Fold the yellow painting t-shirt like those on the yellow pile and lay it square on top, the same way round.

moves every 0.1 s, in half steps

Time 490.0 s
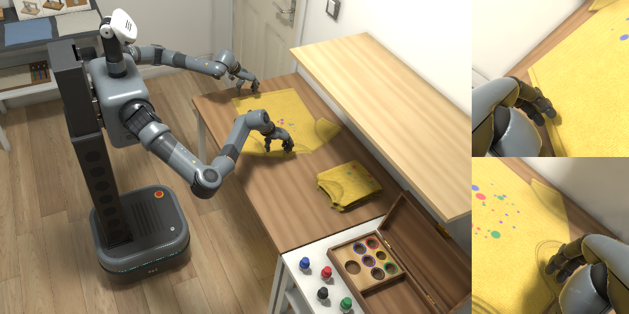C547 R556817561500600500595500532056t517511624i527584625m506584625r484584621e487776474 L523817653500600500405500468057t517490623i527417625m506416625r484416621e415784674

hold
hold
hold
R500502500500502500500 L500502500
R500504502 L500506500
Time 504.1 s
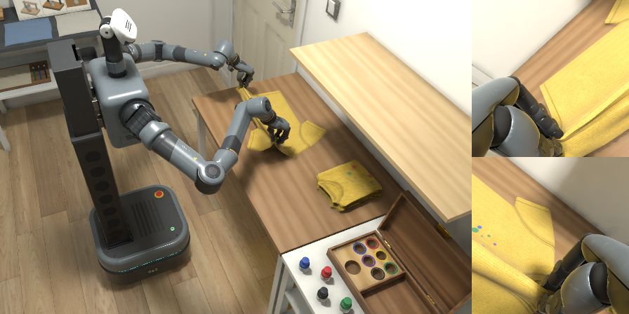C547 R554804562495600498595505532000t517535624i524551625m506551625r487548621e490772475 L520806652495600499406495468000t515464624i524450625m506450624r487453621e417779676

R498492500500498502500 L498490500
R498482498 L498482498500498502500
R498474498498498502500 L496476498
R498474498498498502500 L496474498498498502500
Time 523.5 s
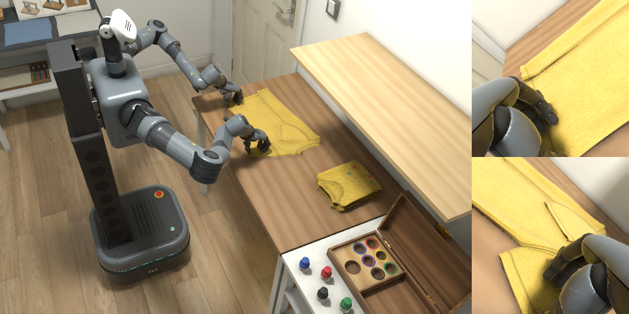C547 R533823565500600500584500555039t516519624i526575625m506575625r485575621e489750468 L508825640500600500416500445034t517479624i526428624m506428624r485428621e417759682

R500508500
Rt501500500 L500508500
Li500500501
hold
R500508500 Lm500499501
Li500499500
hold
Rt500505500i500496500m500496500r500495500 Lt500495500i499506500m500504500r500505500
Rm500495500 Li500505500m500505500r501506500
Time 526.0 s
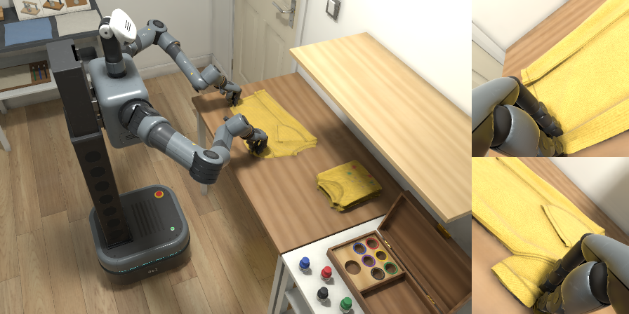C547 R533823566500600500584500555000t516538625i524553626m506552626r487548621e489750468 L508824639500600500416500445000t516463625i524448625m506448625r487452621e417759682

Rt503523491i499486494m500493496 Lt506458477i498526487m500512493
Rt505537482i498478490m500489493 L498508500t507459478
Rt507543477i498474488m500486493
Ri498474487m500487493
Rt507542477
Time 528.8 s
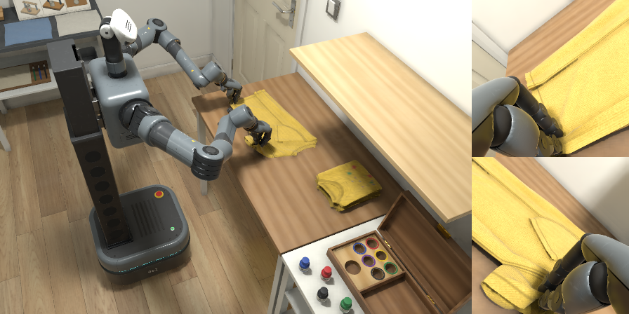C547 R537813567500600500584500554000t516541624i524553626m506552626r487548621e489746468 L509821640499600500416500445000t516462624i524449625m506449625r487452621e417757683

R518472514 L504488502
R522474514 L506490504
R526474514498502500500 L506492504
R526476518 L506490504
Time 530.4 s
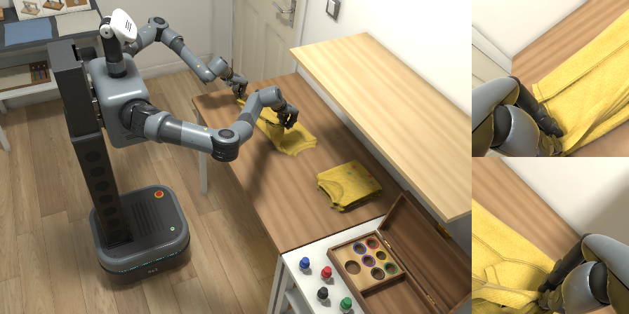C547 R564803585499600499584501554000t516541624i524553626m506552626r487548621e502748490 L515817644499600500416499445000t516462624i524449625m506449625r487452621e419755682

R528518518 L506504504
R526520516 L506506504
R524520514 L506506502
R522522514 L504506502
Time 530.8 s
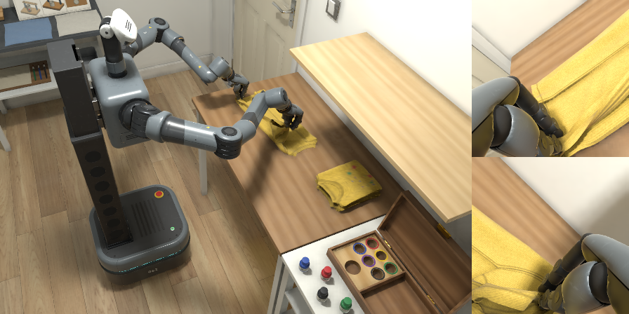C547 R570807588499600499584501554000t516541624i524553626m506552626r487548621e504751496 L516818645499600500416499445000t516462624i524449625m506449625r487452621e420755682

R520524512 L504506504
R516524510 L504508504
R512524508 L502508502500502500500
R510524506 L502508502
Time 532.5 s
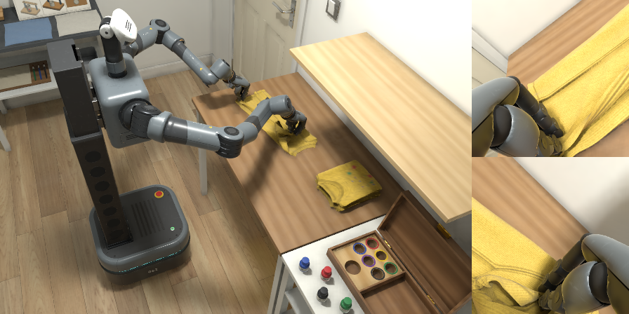C547 R576819592500600500584501554000t515541624i524553626m506552626r487548621e505757504 L518821646500600500416500446000t516462624i524449625m506449625r487452621e421757681

R504500502504500496500t503515493i500496498m500502498r499508500 L504500502504500494500t503484493i500501499m500496499r499492500
R504500502504500494500t502487499i502517501m500518499r498527502 L504500502504500494500t501511499i502482500m500481501r498475501
R504500502504500494500t501474500i502524499m500522500r498527500 L504500502504500494500t501524500i502475500m500478500r497472500
R504500504504500494500t502469500i502525498m500519499r498519500 L504500504504500494500t501530500i502476498m500481499r498479500
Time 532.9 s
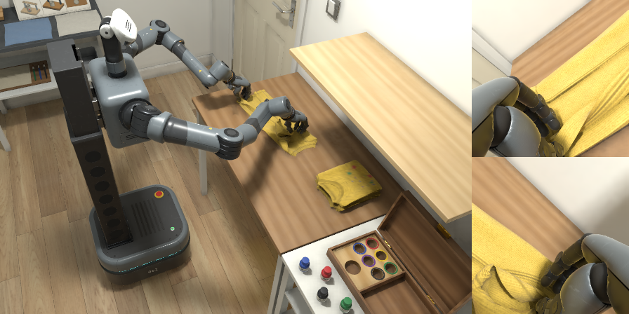C547 R577819593504600503584495554027t517527624i526570626m506570625r485572622e505758503 L519821646504600503416505446027t517474624i526430626m506430625r485428622e420758681

R504498504504500494500t500480500i501514498m500513499r499509498 L504500502504500494500t500519500m500487499r499490499
R502498504504500494500t500493500m500506500r500504499 L504498502504500494500t500507500i501495499m500494500
R504500502504500494500i500500501r500503499 L502500502504500494500t500500501r500498500
R504500502504502494500t500501500i500499500 L502500502502500494500r500499500
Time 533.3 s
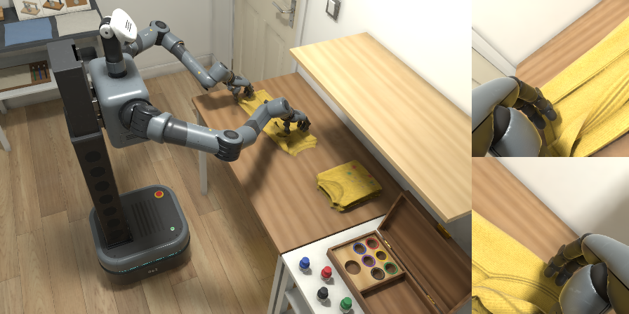C547 R578819594508600505584491554048t517514624i526579624m506579625r485578621e505760502 L520821647508599506416510446048t517486624i526421624m506421625r485422621e420759681

R504500502504502494500t500501500i500499500 L504500502502500494500t500499500
R504498502504500494500 L504500504504500494500
R506498502504498494500e498498494 L504500502504500494500
R506500502504500494500 L504500502504500494500
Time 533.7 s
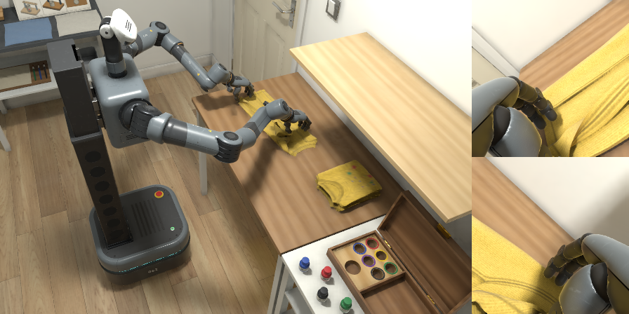C547 R579819594512599508583485553047t517515624i526578624m506579625r485579621e504760501 L521821648513599508417515446047t517485624i526421624m506421625r485421621e420760681

R504500502504500494500 L504500502504500494500
R502500502504500494500 L504498502504500494500
R504500502504500494500 L504498502504500494500
R508500506 L508500506
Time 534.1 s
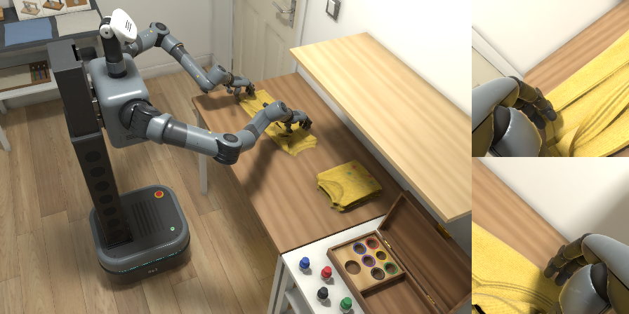C547 R580819595517598511583480553047t517515624i526578624m506579625r485579621e504762500 L522821648517598511418521447047t517485624i526421624m506421625r485421621e419761681

R512500508 L510502508
R514500510 L512500508e506494498
R514500510 L512498508e508490498
R514500508 L512498508
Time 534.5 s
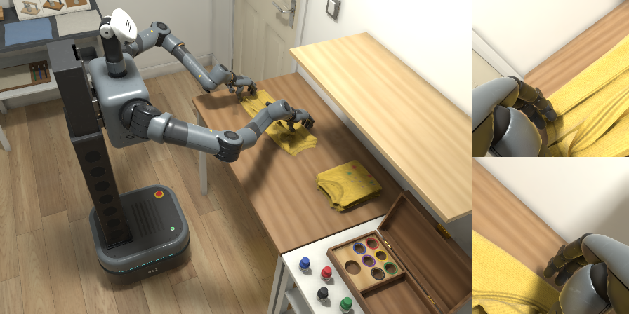C547 R583818597517598511583480553047t517515624i526578624m506579625r485579621e504762504 L525821650517598512418521447047t517485624i526421624m506421625r485421621e421760681

R514500508 L510500508
R512500510 L510500506
R514500508 L512500506
R514500508 L512500508
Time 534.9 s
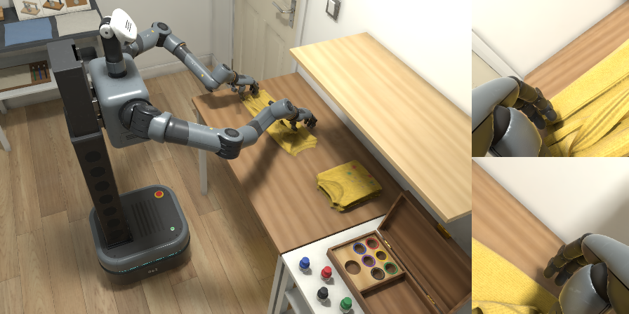C547 R586819599517598511582480553047t517515624i526578624m506579625r485579621e505763507 L527821652517598512418521447047t517485624i526421624m506421625r485421621e422760680

R512500508 L512500508
R514500508 L510500506
R514500510 L510498506
R512500508 L512498508
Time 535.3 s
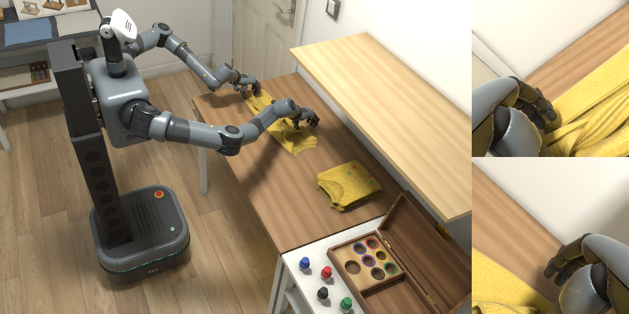C547 R589819601517598511583480553047t517515624i526578624m506579625r485579621e505763512 L530821653517598512418521447047t517485624i526421624m506421625r485421621e423760679

R512498508 L512498508
R512492506 L510492506
R510484506 L508484504
R506478504 L506478504
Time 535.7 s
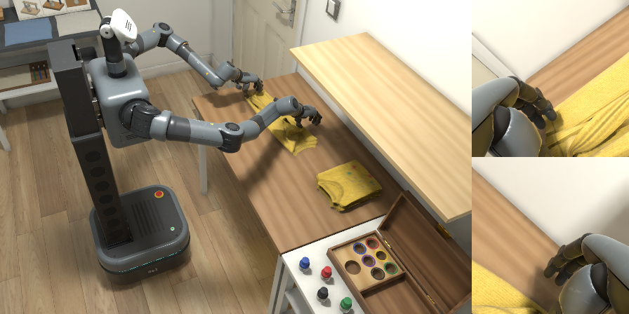C547 R592816602517598511583480553047t517515624i526578624m506579625r485579621e506762515 L532819655517598511418521447047t517485624i526421624m506421625r485421621e424760679

R504476504 L504476504
R502472502 L502472502
R500468500 L500470500
R498464498e504476492 L498464498
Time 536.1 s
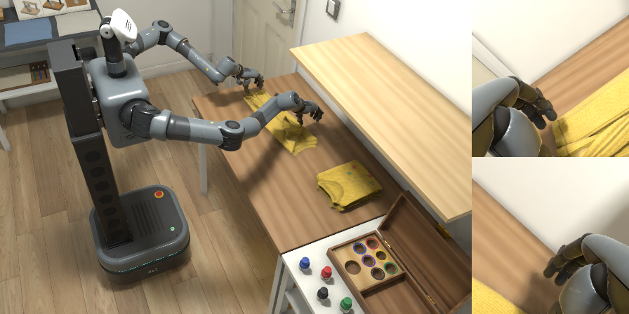C547 R592810603517598511582480553047t517515624i526578624m506579625r485579621e506759514 L532812655517598511418521447047t517485624i526421624m506421625r485421621e424757680

R498464498 L498464498
R500476498 L498476500
Le498488502
hold
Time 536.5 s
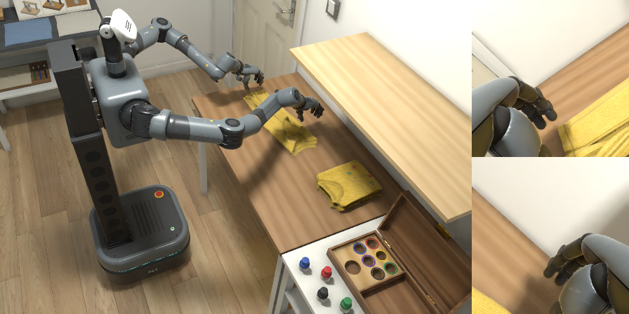C547 R592806602517598511583480553047t517515624i526578624m506579625r485579621e507756513 L532808655517598511418521447047t517485624i526421624m506421625r485421621e423754680

R500500500
hold
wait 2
R494504500498494500500 L498504494500498500500t500497500i500503501m500503500r500504500
R488506498496488502500 L498508488t500491500i499508501m500505500r500505500
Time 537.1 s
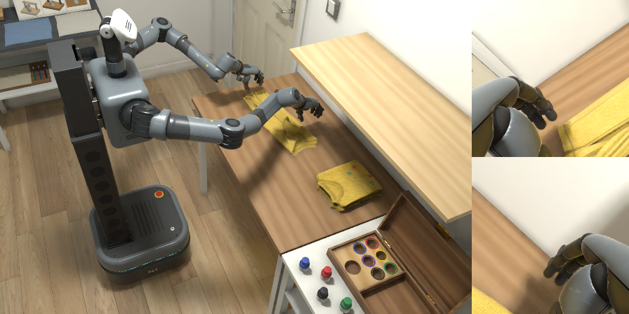C547 R592806602517598511582480553047t517515624i526578624m506579625r485579621e507756513 L532808655517598512418521447047t517485624i526422624m506421625r485421621e424754680

R482508496496484506500 L496512484498496500500t500495500i499510500m500505500r500505500
R480508496496482506500 L496514484498496502500t500496500i499506500m500505500r500505500
R476510498494480506500 L496514482498496502500t500496500i500503500m500505500r500505500
R476512496494478506500 L496516482498496502500i500501500m500505500
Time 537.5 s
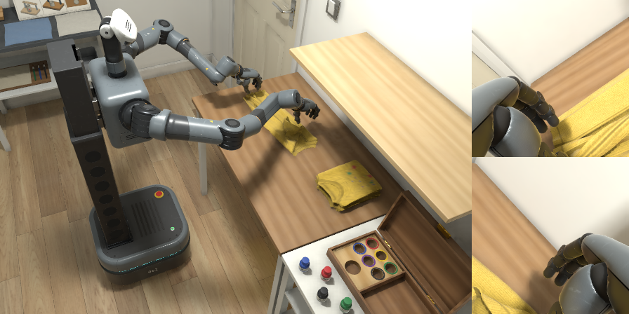C547 R588808602513599510575484564047t517515624i526578624m506579625r485579621e507755511 L531811652516598511419519445034t517479624i526430625m506428625r485428621e425756679

R478510496494478508500 L496516482500496502500t500500499i500502500m500501500
R480510496494480508500 L496514482500496502500t500494499i500505499m500502500r500501500
R482508498496482506500 L496512484498496502500t500499500i500500499m500501500
R484506498496486504500 L496510488498496500500i500499500m500501500
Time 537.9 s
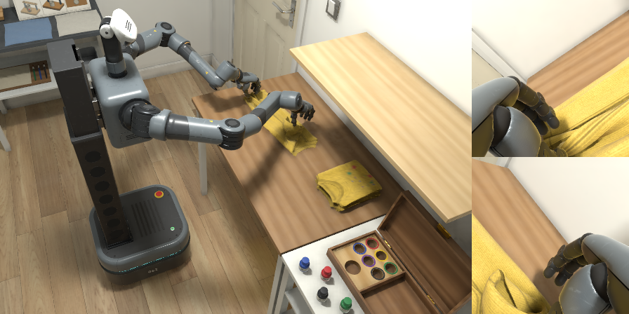C547 R582811601506600506564491577047t517515624i526578624m506579625r485579621e507754510 L530815647514598510421518441025t517474623i525434624m506431625r485431621e427758677

R490502500 L498506494500498500500
hold
hold
hold
R500504500 L500500498
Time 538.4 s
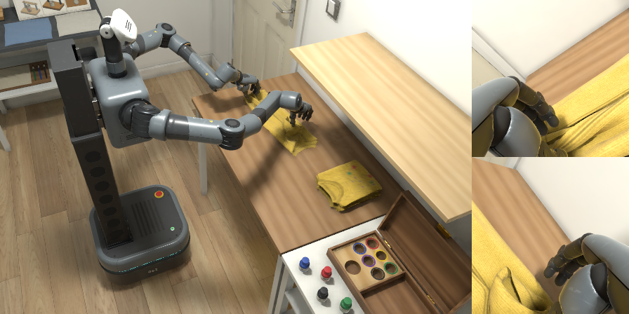C547 R581811601505600505561493579047t517515624i526578624m506579625r485579621e507754510 L530816646514598511421518441027t517475623i525432625m506432625r485431621e428759677

R500508500 L500504498502500498500
R498510500 L500508498502500496500
R498510500 L498510498502500496500
R500512500 L498510498504500496500
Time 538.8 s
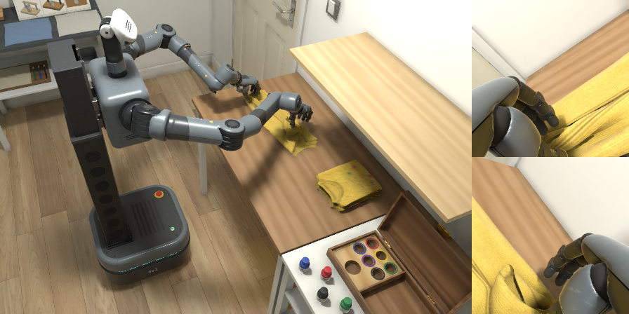C547 R581813601505600505562493579047t517515624i526578624m506579625r485579621e506755510 L530817646516598512422520441027t517475623i525432625m506432625r485431621e428760677

R500512500500500502500 L500508496
R500510500 L500508496502500496500
R500510500 L500510498502500496500
R498510500 L500510498502500496500
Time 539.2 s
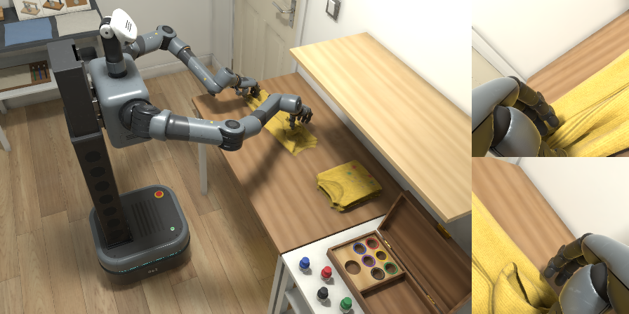C547 R581816601504600505562493579047t517515624i526578624m506579625r485579621e506756511 L530819646519597514423523441027t517475623i525432625m506432625r485431621e428762676

R498512500 L500508498502500496500
R500512500 L498508496504500496500
R500512500 L498508496
R498510500 L500508498502500498500
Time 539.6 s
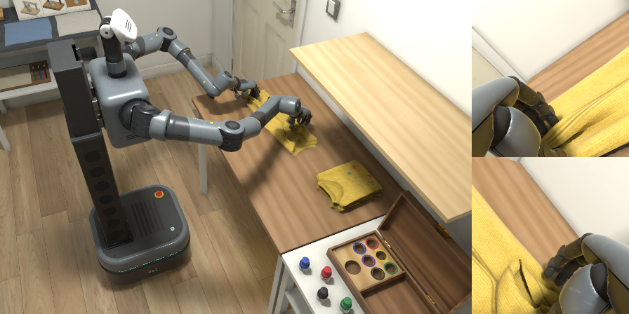C547 R581819601504600505562494579047t517515624i526578624m506579625r485579621e506757512 L530821645521596516423527442027t517475623i525432625m506432625r485431621e428763676

R498510500e500498502 L500508498502500496500e504500498
R500508500 L500508498502500496500
hold
hold
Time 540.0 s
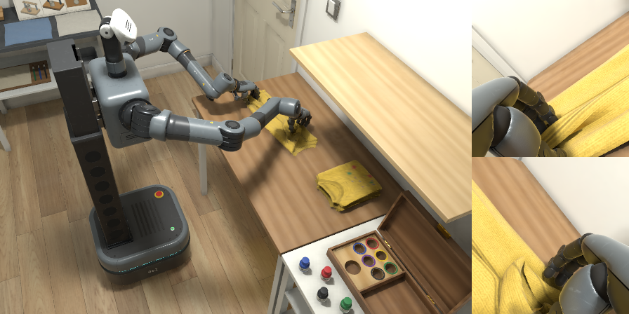C547 R581820601504600505562493579047t517515624i526578624m506579625r485579621e506757512 L530822645523596517424529442027t517475623i525432625m506432625r485431621e428764675

hold
hold
Rt500504500i500496500m500495500r500496500 Lt500496500i500505500m500505500r500505500
Rt500505500r500495500
Ri500495500m500495500 Lt500496500i499506500m500505500r500505500
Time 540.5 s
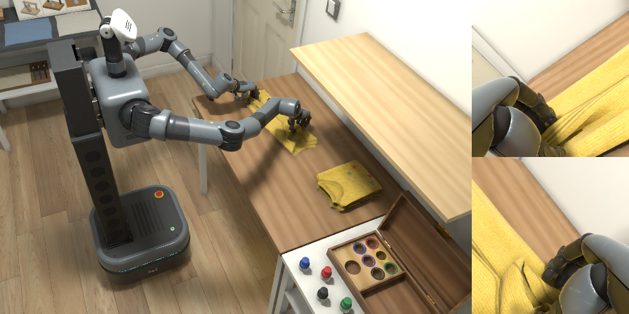C547 R581820601504600505562493579041t517517624i526575625m506576625r485576621e506757512 L530822645523596517424529442021t517472623i525435625m506435625r486434621e428764675

Rt500504500i500496500m500494500r500495500 Lt500496500i499506500m500505500r500506500
Rt500504500i500496500m500495500r500495500 Lt500496500i499506500m500505500r500505500
Rt500504500i500496500m500494500 Lt500496500i499506500m500505500r501506500
Rt500504500i500496500m500494500r500495500 Lt500496500i499506500m500505500r501506500
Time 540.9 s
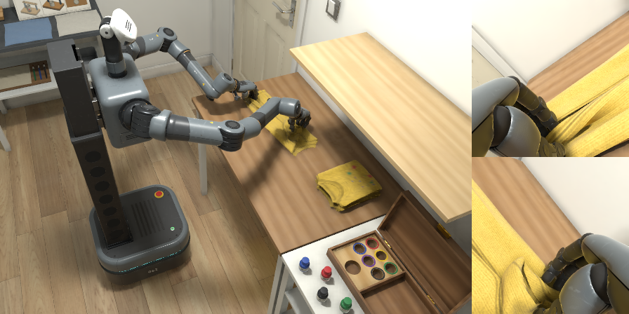C547 R581820601504600505562493579031t517522624i526571624m506569625r485570621e506757512 L530822645523596517424529442010t517468623i525442625m506441625r486440621e428764675

Rt500504500i500496500m500494500r500496500 Lt500496500i499506500m500505500r501506500
Rt500504500i500496500m500494500r500496500 Lt500496500i499507500m500505500r501506500
Rt500505500i500496500m500494500r500496500 Lt500496500i499507499m500506500r501506500
Rt500505500i500496500m500494500r500496500 Lt500495500i499506499m500506500r501506500
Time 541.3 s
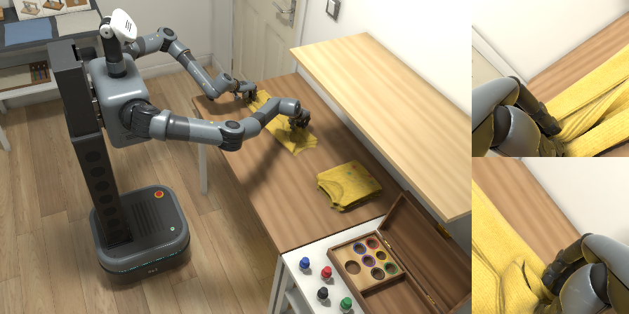C547 R581820601504600505562493579020t517527624i525565625m506561625r486565621e506757512 L530822645523596517424529442001t517465624i524449625m506447625r487449622e428764675

Rt500505500i500496500m500494500r500496500 Lt500494500m500506500
Rt500505500i500496500m500494500r500496500 Lt500496499i500502499m500503499
Rt500505500i500496500m500494500r500496500 Lt501484495i499510496m500505497
Rt500505500i500495500m500494499r500495500 Lt503470487i498518492m500510494
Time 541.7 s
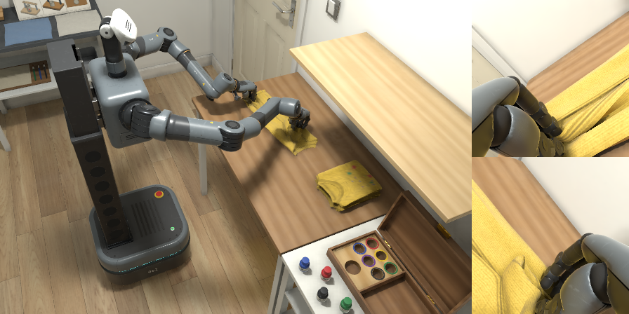C547 R581820601504600505562493579008t517532624i525561625m506554625r486560621e506757512 L530822645523596517424529442000t517464624i524449625m506449625r487452621e428764675

Rt500506500i500495500m500494499r500495500 Lt506459478i498526487m500513492
Rt500506499i500495500m500494499r500495500
Rt500507500i500495500r500495500 Li498525487
Rt500507499i500495500r500495500
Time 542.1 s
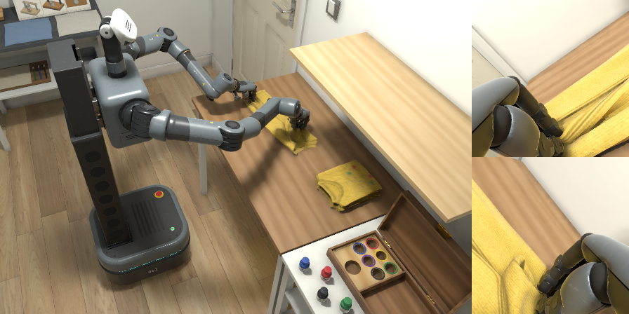C547 R581820601504600505562493579001t517535625i524555625m506551626r487554621e506757512 L530822645523596517424529442000t516463624i524450625m506450625r487452621e428764675

Rt500505499i499494500r500495500
Rt500502499i499494499m500497499r500495500
Rt500508498m500496498r500496500
Rt502523492i499490495m500492496
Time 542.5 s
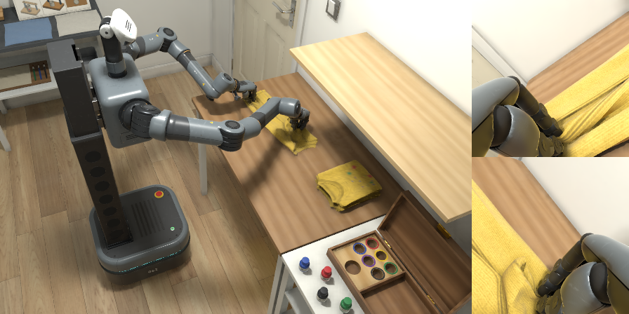C547 R581820601504600505562493579000t517535625i524551625m506551626r487549621e506757512 L530822645523596517424529442000t516463624i524450625m506450625r487452621e428764675

Rt504536483i499483491m500489493
Rt506542478i498479488m500486492
Ri498479489
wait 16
R500502502
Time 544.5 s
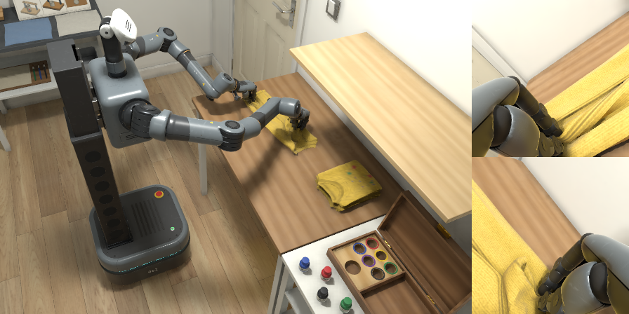C547 R581820601504600505562493579000t517538624i524552625m506551626r487548621e506757512 L530822645523596517424529442000t516463624i524449625m506450625r487452621e428764675

hold
hold
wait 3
R496492498 L498496500
R494482496498502498500 L498492500500502502500
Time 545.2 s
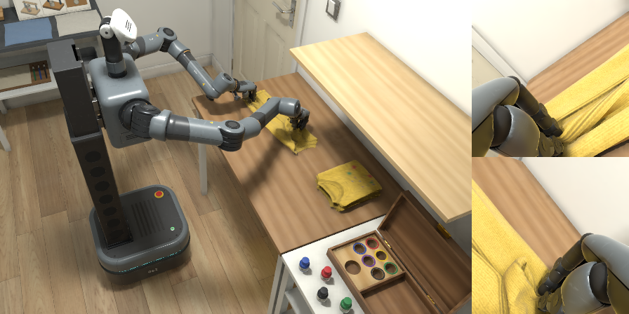C547 R580820601504600505562494578000t517538624i524552625m506551626r487548621e506757512 L530822645523596517424529442000t516463624i524449625m506450625r487452621e428764676

R492476496498504496500 L498488498
R492474496496506496500 L498486498498502502500
R490472496496506498500 L498486498
R490470496496504498500 L498486498498500502500
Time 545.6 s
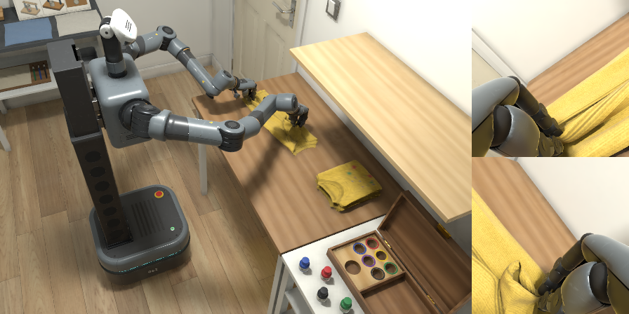C547 R579815600506600503564494576000t516538624i524552625m506551626r487548621e506754508 L530820645522596516423528443000t516463624i524449625m506450625r487452621e428762676

R490470494496504496500 L496486498498500504500
R486470494496506496500 L496484498498502504500
R484468492496506496500 L494486496498502504500
R484468492494506496500 L494486496498502504500
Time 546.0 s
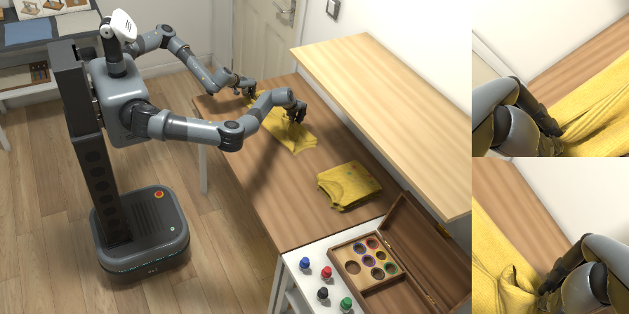C547 R576807598510600499567494574000t516539624i524552625m506551626r487548621e506751505 L529816644520597515421524443000t516463624i524449625m506450625r487452621e427760677

R482468490494506496500 L494486496498502504500m500513493
R480470488494506496500e498476482 L492486496498502502500
R478470486494508496500 L488486494498502502500
R474472486496508496500 L488486492
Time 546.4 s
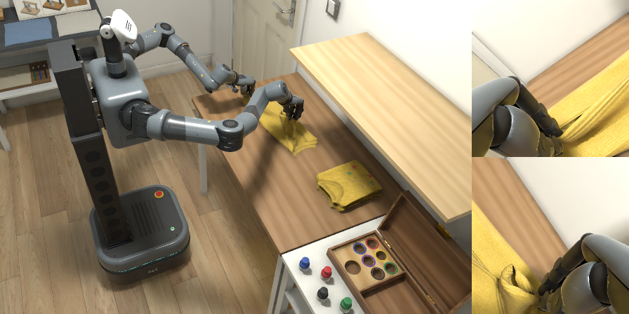C547 R572802596513599495570495571000t516539624i524552625m506551626r487548621e505746501 L527814643518598513420522444000t516463624i524449625m506450625r487452621e426759678

R470474484496508494500 L486488492500502500500
R470478480496510494500 L484492490502502498500e492490506
R468480480496510496500 L482494488502502498500
R464484480494510496500 L482494488500502498500
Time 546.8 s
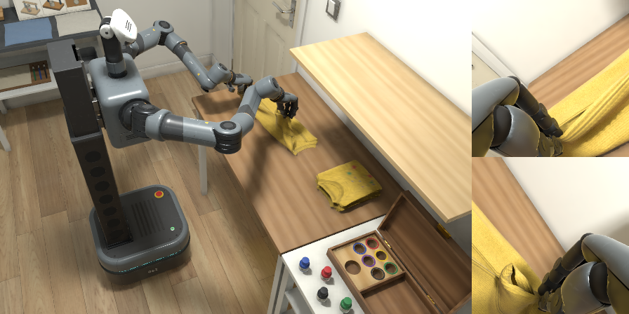C547 R566796592516598491575493566000t516539624i524552625m506551626r487548621e504744495 L524811641519597513419523445000t516463624i524449625m506450625r487452621e425757679

R462486480494510496500 L480498488500502498500
R462488478496510496500 L478498488502502498500
R462494478496510496500 L478500488502502498500
R462498476496510494500 L480502486502502498500
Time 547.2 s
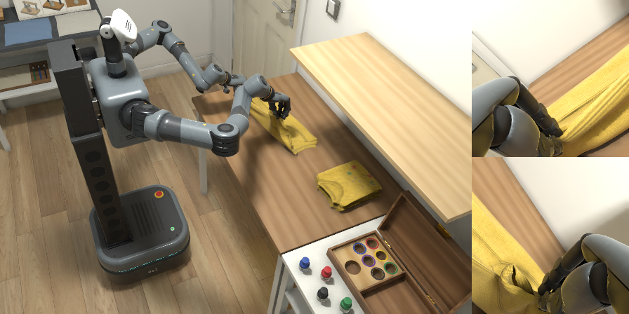C547 R557793586519597486580492559000t516539624i524552625m506551626r487548621e502742490 L519811638521597514419525447000t516463624i524449625m506450625r487452621e422758680

R462500478496508496500 L480504486502502498500
R464502478498508496500e490490478 L478504488502502496500
R464506478502508496500 L480506486504500494500e496502502
R464508478504506496500 L480508488504500494500
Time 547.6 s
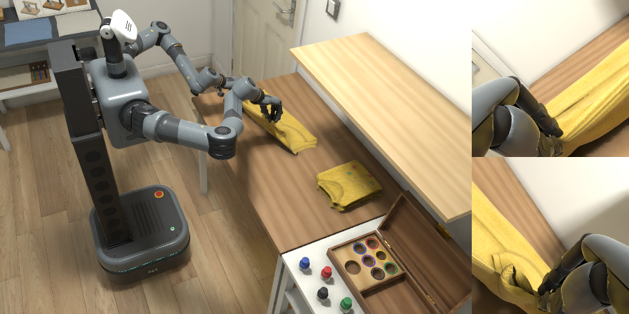C547 R550794582522596484583490555000t516539624i524551625m506551626r487548621e500741485 L515811635524596515419528448000t516463624i524449625m506450625r487452621e421759681

R466512478504506498500 L482508486504500494500
R468516478504506498500 L482512488504500494500
R470516480504506498500 L482510488504500494500
R470516480504506498500 L482510490504500494500
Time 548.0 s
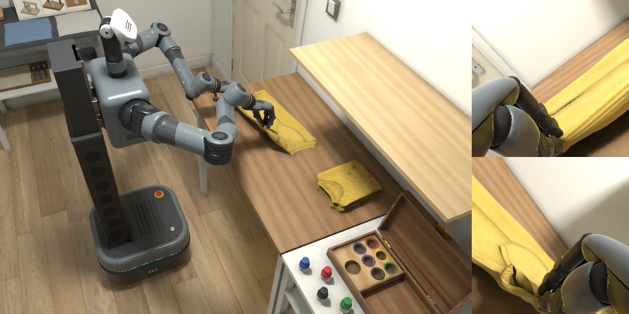C547 R541797576524596487585486550000t516539624i524551625m506552626r487548621e497742480 L511813632529594519421534449000t516463624i524450625m506450625r487452621e420761681

R472514482504504496500 L484510490504500494500
R474516482504504496500 L486510490504500494500
R476516484502504498500 L486510492504500496500
R476516486502504498500 L486510492502500496500
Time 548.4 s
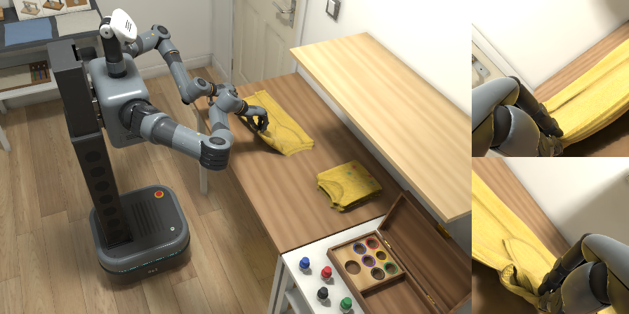C547 R536801572526596489586482547000t516539624i524551625m506552626r487548621e495743476 L507816631533592522423539450000t516463624i524450625m506450625r487452621e420764680

R478514486502504498500 L490508492502500494500
R482510488502504498500 L490508494
R488506494 L494504498502500498500
hold
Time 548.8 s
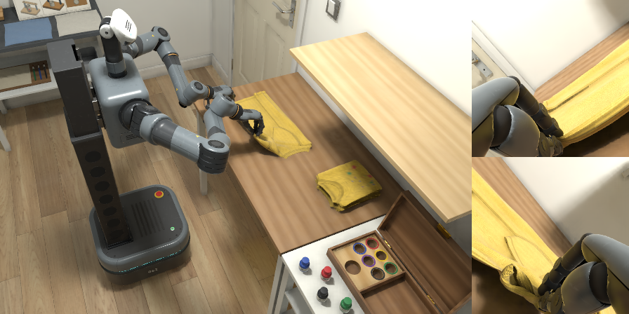C547 R532803570527596490587480544000t516539624i524551625m506552626r487548621e493745474 L506817629536591523424542451000t516463624i524450625m506450625r487452621e419766680

L500500500
hold
hold
L500500500
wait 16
R500500500502500500500
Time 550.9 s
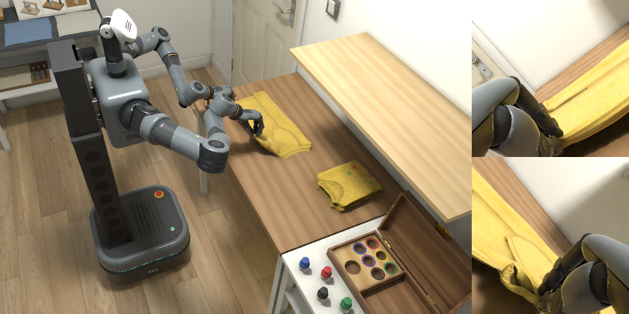C547 R532803570527596490587480544000t516539624i524551625m506552626r487548621e493745474 L506817629536591523424542451000t516463624i524450625m506450625r487452621e420766680

hold
hold
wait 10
R506496502498500502500 L502498502498502504500
R510494504496500504500 L506494504496502508500
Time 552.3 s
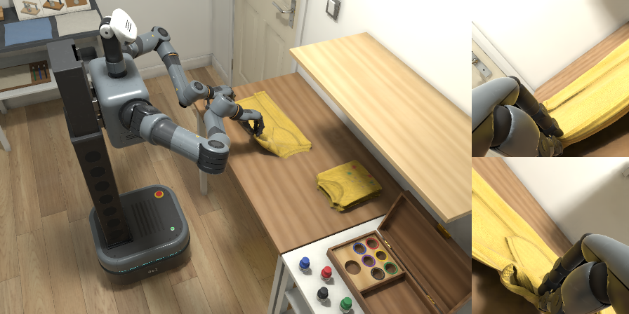C547 R532803570527596490587480544000t516539624i524551625m506552626r487548621e494744474 L506817629535591522423541451000t516463624i524450625m506450625r487452621e419765680

R512494506496500506500 L508494504496502508500
R514494508496500508500 L508494504494502510500
R514492508498500508500 L508494506494502510500e502478504
R516492508498498508500 L508492506494504510500e500478504
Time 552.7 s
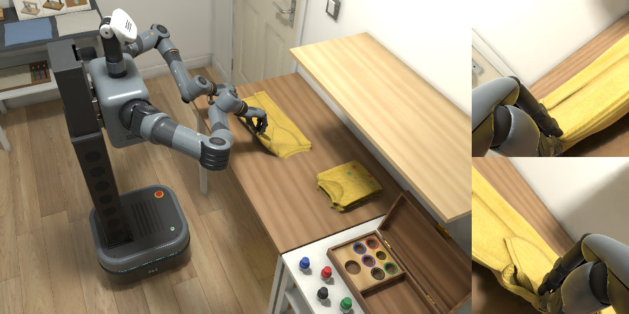C547 R535801572521597488588486545000t516539624i524551625m506552626r487548621e495743476 L507816630528594518419533451000t516463624i524450625m506450625r487452621e419762681

R518494508496498508500 L510492506494504512500
R518492508494498508500 L510492506492504514500
R518494510494498508500 L512492506492504514500
R520494512496500510500 L512492506492504512500
